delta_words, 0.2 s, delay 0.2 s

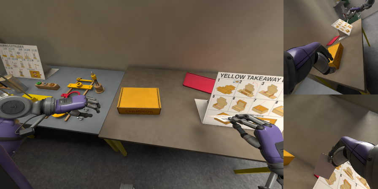R 354 339 168, -17 46 87, -9 -89 45, 0, tips 15 42 122, 21 51 125, 3 51 125, -12 43 120. L -224 384 229, 33 93 18, -82 37 -43, 24, tips 15 -27 124, 21 -67 125, 4 -67 125, -12 -67 121. Base. Head 7 48. Camera 1320, 0 75 67, 100 0 0

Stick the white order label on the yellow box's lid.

R left 89 down 1 away 39 ccw 1 open 1t502519491i498480490m502490494r500501500 L right 0 open 1t500500500i500499500m500499500r500500500 B500500500
